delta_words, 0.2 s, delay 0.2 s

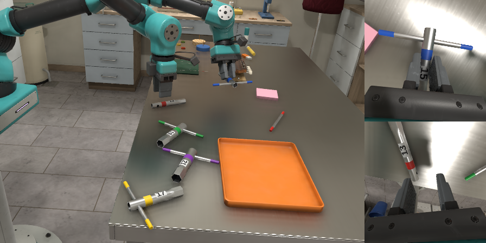R -38 425 1003, 1 100 0, 42 -1 -91, 37. L 186 420 1155, 17 86 -49, -95 0 -33, 18. Camera 497, 3 47 88, 100 -6 0

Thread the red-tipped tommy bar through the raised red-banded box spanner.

R right 0 L right 22 down 45 near 3 tipaway 0 close 18
